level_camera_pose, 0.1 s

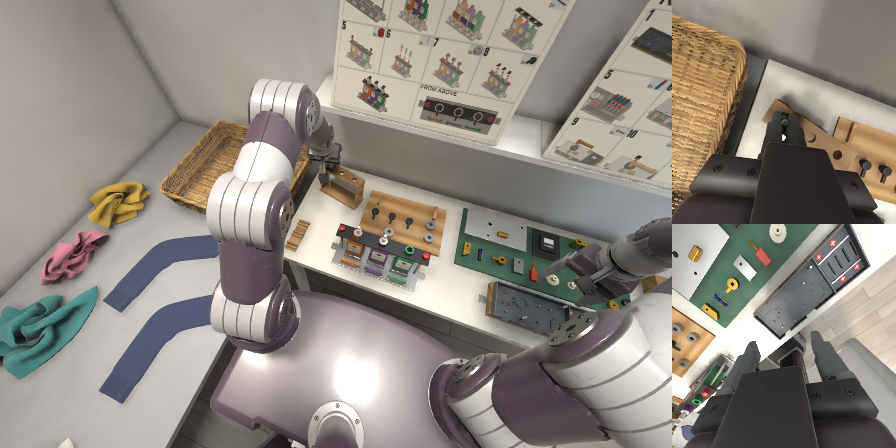R 523 606 193, 0 100 1, 59 1 -80, 74. L -25 674 636, 8 90 44, 98 1 -19, 10. Base. Camera 822, 0 86 51, 100 0 0
R631652298500600501559501420074 L494668409508590544598501481010 B500500500

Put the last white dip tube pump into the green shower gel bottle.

L494661408509588546598500481000
